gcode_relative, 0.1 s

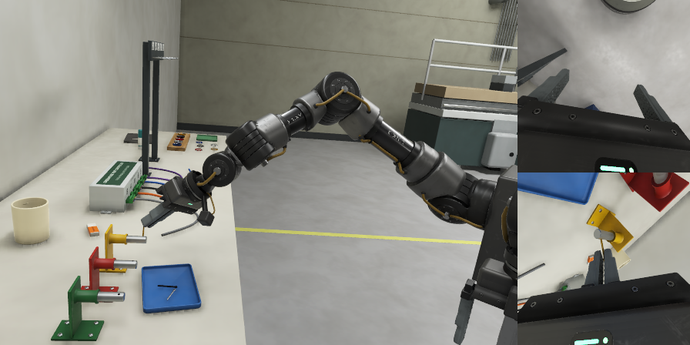R 582 -759 909, 45 -60 -66, 88 20 43, 5. L 494 -71 917, 0 0 -100, 0 100 0, 110. Camera 1090 -66 1278, -76 -59 -27, -63 77 9

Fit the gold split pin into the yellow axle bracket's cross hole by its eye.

T1 G91 G1 X1.3 Y1.4 Z-2.3 A0.0 B0.0 C0.0 S0.0
